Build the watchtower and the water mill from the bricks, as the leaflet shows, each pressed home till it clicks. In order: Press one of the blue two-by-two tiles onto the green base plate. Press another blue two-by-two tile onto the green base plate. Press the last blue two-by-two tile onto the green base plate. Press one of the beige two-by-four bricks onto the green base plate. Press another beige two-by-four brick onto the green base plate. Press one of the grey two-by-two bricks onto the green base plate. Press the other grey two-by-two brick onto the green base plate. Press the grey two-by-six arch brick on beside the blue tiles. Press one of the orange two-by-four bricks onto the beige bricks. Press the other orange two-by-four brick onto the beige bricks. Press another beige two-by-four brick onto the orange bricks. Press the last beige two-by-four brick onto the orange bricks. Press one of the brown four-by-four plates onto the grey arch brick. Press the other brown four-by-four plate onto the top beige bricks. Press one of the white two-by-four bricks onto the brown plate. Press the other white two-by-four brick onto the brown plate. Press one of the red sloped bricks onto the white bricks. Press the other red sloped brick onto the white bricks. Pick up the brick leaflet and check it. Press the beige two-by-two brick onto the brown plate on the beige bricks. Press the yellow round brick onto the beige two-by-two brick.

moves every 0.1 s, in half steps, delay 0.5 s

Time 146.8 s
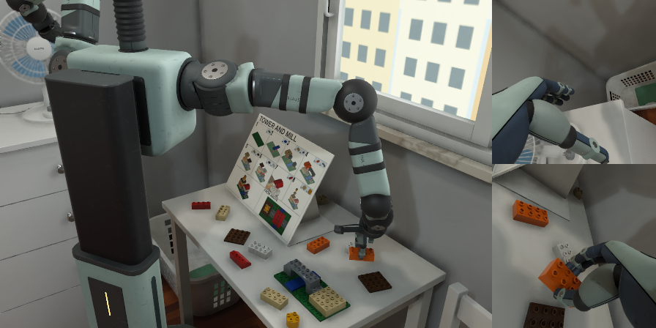C526 R571681490500600499509501600026t513520604i520558605m505559605r492536547e554571474 L359581610500600499458499409081t513510603i518411604m503410605r489410602e394500568

R455498436500462500500
R451500431500464500500
R449502430500466500500
R455506436498472501500
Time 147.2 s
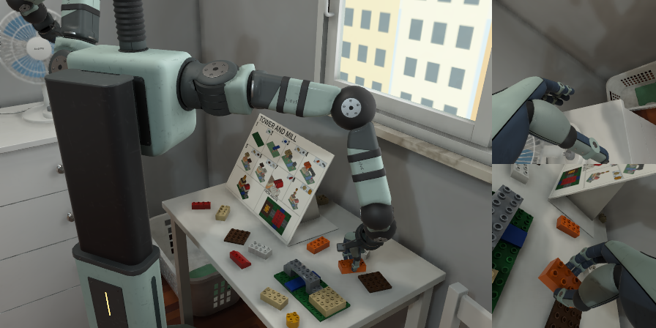C526 R562681478500600499481501598026t513520604i520558605m505559605r492536547e552573469 L359581610500600499458499409081t513510603i518411604m503410605r489410602e394500568

R466510452498482501500
R479508473500492500500
R488504489
hold
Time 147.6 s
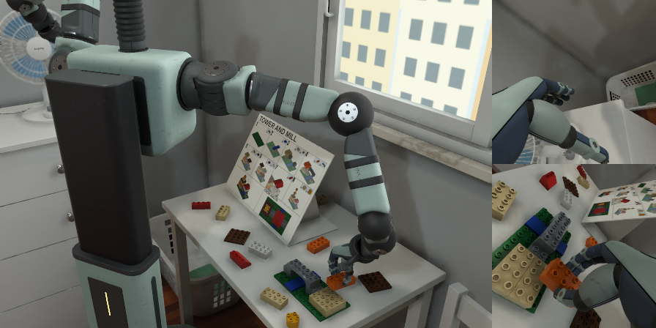C526 R552681464500600499455501589026t513520604i520558605m505559605r492536547e550575464 L359581610500600499458499409081t513510603i518411604m503410605r489410602e394500568

hold
hold
Rt503519494
hold
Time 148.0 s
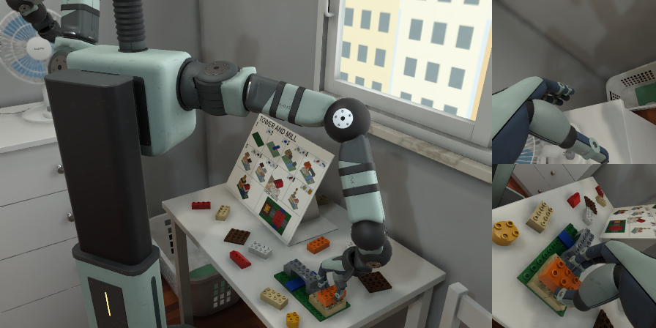C526 R547683457499600499448501585026t513520604i520558605m505559605r492536547e548576460 L359581609500600499458500409081t513510603i518411604m503410605r489410602e394500568

R502502499
R502504499
R501504497501498502500
R501504497
R502506499
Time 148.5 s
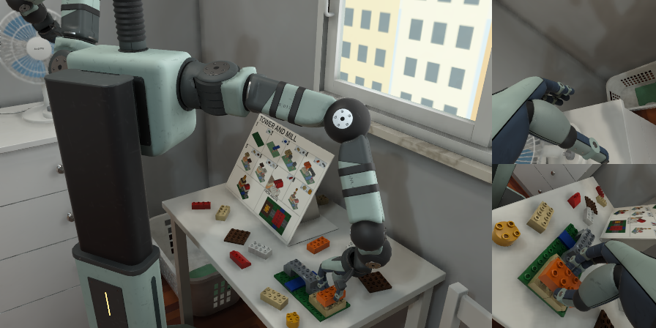C526 R547683457499600498448501585026t513520604i520558605m505559605r492536547e548576461 L359581609500600499458499409081t513510603i518411604m503410605r489410602e394500568

R500506500
hold
hold
hold
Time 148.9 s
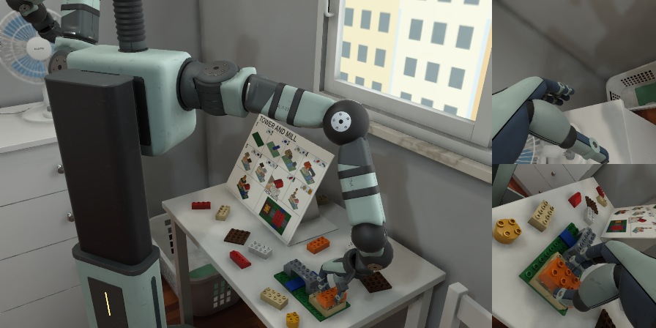C526 R548684456498600499447500585026t514520604i520558605m505558605r492536547e547577459 L359581609500600499458499409081t513510603i518411604m503410605r489410602e394500568

R497502499
R497508499t503530489i498484495m499486494r500500501
R498516501t504538483i497480493m499481492
R498522501t504539482i497479493
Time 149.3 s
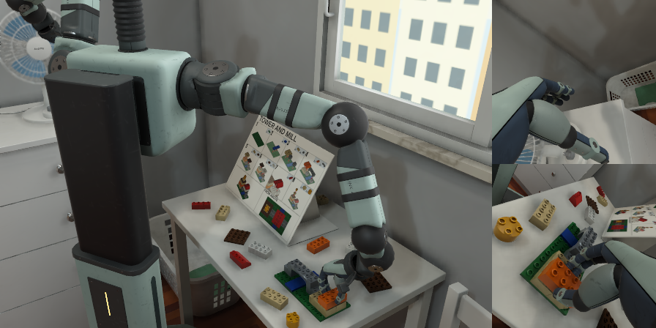C526 R548685456498600499447500585026t514519604i520558605m506558605r492536547e546577458 L359581610500600499458499409081t513510603i518411604m503410605r489410602e394500568

R498524501t505539481
R500520500t505540481r500500499
R500516500500502500500t504539481i499482493
Rt504537483i499483494m499484494
Rt504536485i499484495m499485495
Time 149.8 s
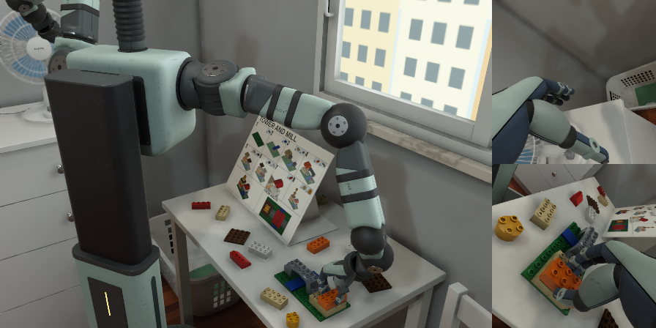C526 R548686456498600499447500585025t513519604i519557605m505557604r492536547e545578457 L359581610500600499458500409081t513510603i518411604m503410605r489410602e394500568

Rt502527491i499488497m499489497
R501506497t501510498i500496499m500496499
R501498497t500500501i500501500m501500500
R501496497t500499500
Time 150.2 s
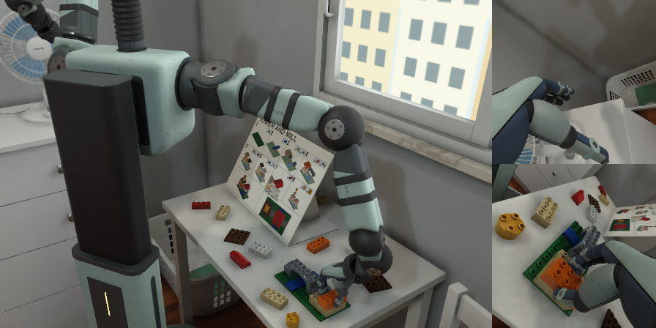C526 R548687457498600499447500585025t513518604i519556604m505556604r492536547e545579457 L358581610500600499458499409081t513510603i518411604m503410605r489410602e394500568

Rm500500499
R498496501t500500499i500501500m500501499
R496494501t500498499i500503500m499503500
R496488499t500494499i500508500m499508500r500499503
R498480501t500492500i500511500m500511501r500498505
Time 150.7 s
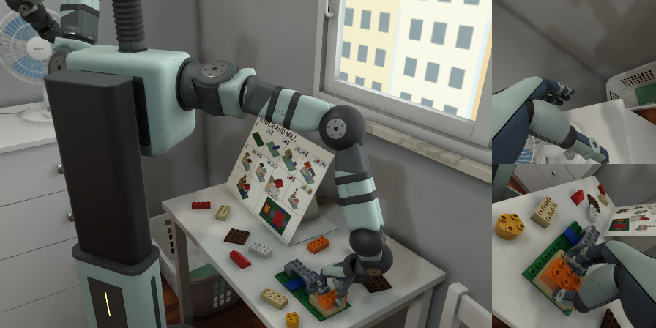C526 R548687456498600499447500585029t513516605i519558605m506558604r492536547e545579457 L359581610500600499458499409081t513510603i518411604m503410605r489410602e394501568

R499470509500504500500t500491500i501513500m500513501r500498506
R498464521500510500500t500491501i501512501m500512501r500499505
R497470551500524500500t500491501i501512501m500512501r500500504
R497484576500540500500t500490500i500512500m500512500
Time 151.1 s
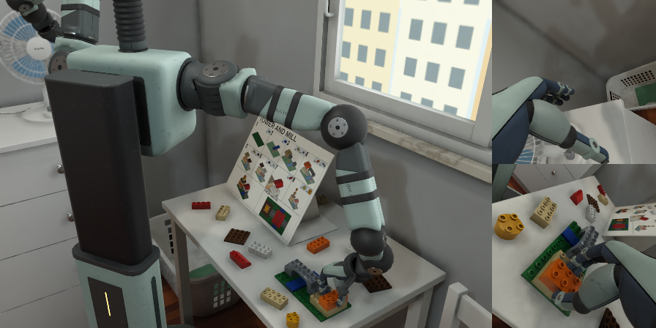C526 R548685456498600499447500585034t513514604i519561605m505561604r492536547e546578458 L359581609500600500458500409081t513510603i518411604m503410605r489410602e394500568

R496494583500550500500t500491500i500509500m500510500r500500502
R496500581500552500500i500505500m500505500
R496502575500552500500t500497500i500501500
R497504572499552498500e507488517
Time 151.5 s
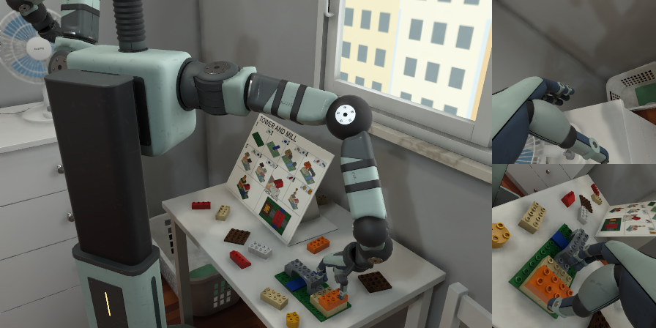C526 R548679462498600499455500590061t513503605i520577606m505576605r492534554e550574466 L359581609500600500458500409081t513510603i518411604m503410605r489410602e394500568

R497504570501552497500i500499500
R497504570502552499500
R496504568500552500500
R497502570500552500500
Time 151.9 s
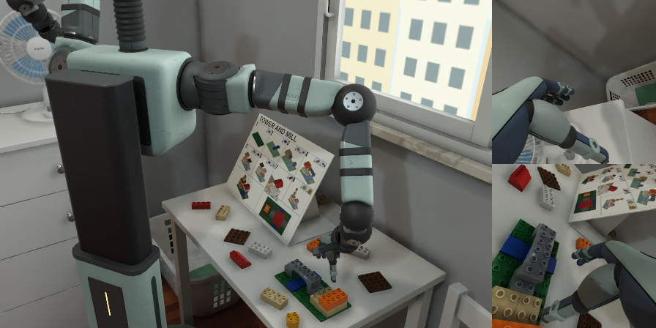C526 R548679480498600499492501600079t513494604i520585606m505585605r492534555e554572474 L359581610500600499458499409081t513510603i518411604m503410605r489410602e394500568

R497504572500552500500
R498506574499552498500
R497506576499550498500
R497506578500548500500e472546436
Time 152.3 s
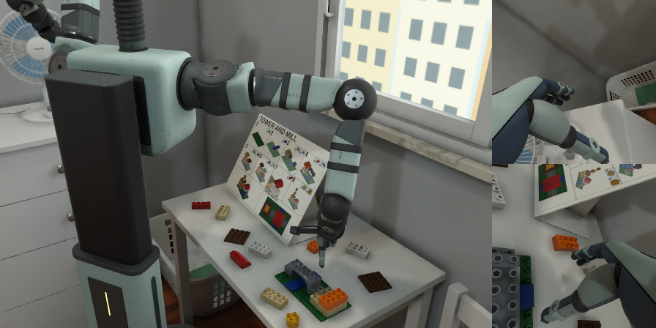C526 R548681495499600500531501595078t513494605i520584606m505585605r492534555e554570476 L359581610500600499459499409081t513510603i518411604m503410605r489410602e394500568

R501510563502536499500e462564432
R500512546502524499500e459570444
R497510524500512500500
hold
